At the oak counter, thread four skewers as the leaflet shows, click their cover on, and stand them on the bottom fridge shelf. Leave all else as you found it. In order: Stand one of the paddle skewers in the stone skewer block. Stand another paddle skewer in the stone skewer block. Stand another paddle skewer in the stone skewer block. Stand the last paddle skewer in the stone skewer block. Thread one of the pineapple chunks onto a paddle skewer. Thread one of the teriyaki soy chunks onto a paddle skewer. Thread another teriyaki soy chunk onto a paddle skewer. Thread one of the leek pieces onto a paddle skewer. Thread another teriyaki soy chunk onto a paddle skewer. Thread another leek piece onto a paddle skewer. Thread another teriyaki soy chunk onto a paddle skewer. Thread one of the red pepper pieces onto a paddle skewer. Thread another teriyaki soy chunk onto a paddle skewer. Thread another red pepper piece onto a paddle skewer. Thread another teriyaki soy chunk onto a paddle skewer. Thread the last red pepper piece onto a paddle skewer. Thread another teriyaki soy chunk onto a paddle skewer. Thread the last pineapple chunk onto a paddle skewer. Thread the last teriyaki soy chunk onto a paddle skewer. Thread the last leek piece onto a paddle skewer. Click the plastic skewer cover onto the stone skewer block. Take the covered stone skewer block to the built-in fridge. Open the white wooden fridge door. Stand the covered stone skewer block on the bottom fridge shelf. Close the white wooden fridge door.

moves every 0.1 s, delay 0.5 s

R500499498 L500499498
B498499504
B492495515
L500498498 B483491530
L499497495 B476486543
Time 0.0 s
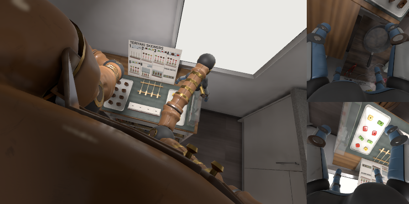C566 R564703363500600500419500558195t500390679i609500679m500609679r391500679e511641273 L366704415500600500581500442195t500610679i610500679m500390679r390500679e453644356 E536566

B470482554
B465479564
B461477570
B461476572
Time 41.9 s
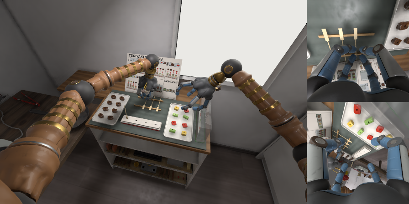C544 R549640399448584514461491408112t500434679i566500679m500566678r434500678e639614305 L487668438483598504416488447022t500520679i521500679m500479679r479500679e427592358 E507545

hold
hold
hold
hold
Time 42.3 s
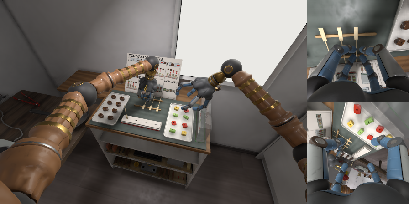C544 R549640399448584514461491408112t500434679i566500679m500566678r434500678e639615305 L487672439483599503416487447022t500520679i521500679m500479679r479500679e430594358 E507545

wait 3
L498506498
L498513498e506504499
L499515498
L500513498
L499510498
L499507498
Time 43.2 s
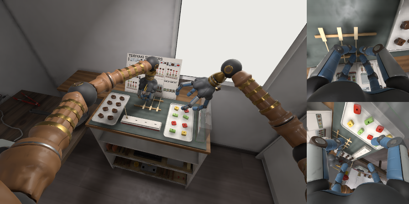C544 R549640399448584514461491408112t500434679i566500679m500566678r434500678e639615305 L487672439483598504416488447022t500520679i521500679m500479679r479500679e430594357 E507545

L499504499
hold
L500500499
hold
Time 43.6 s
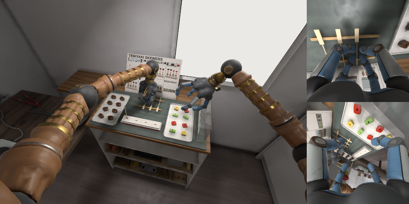C544 R549641399448584514461491408112t500434679i566500679m500566678r434500678e639615305 L487678438483598504416487447022t500520679i521500679m500479679r479500679e430596357 E507545

hold
hold
Lt500495500i495499500m500505500r504500500
hold
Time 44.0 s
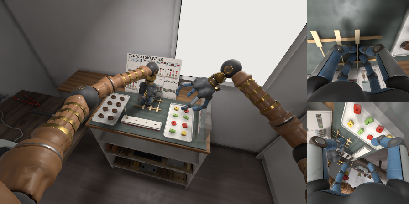C544 R549641399448584514461491408112t500434679i566500679m500566678r434500678e639615305 L487681438483598504416488447022t500520679i520500679m500479679r479500679e431598357 E507545

Lt500495500i495500500m500505500r505500500
Lt500495500i494500500m500506500r505500500
Lt500495500i495500500m500505500r505500500
Lt500499500i499500500m500506500r505500500
Lt500498498i496500497m500504497r503500498
Lm500503497
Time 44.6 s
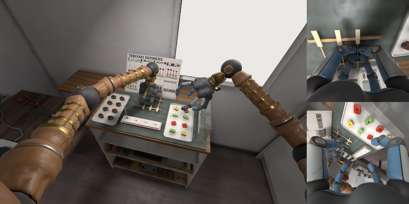C544 R549641399448584514461491408112t500434679i566500679m500566678r434500678e639615305 L487681438483599504416488447014t500516679i517500679m500483679r482500679e431598357 E507545

hold
Li498501499
L499497499
L499493499
